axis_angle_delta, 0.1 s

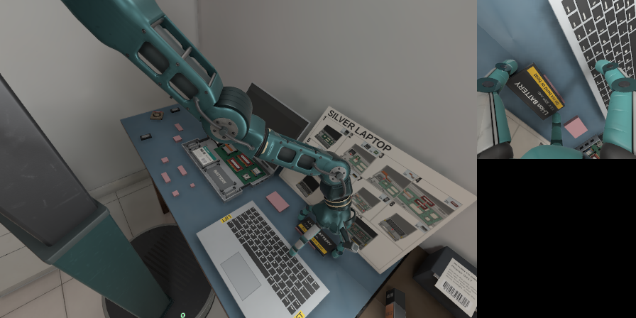R 211 -492 832, -24 11 -96, -6 99 13, 138, tips 0 -77 153, 67 39 153, -67 39 153. Base. Camera -140 -401 1419, 63 29 -72, 49 -87 8

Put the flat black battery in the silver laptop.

position: 0.3 -0.1 0.0; rotation: -0.84 -0.49 0.24 0.1; gripper: 11.7; thumb: 0.0 1.1 0.0; index: -1.0 -0.5 0.0; middle: 1.0 -0.6 0.0
base: 0.0 0.0 0.0
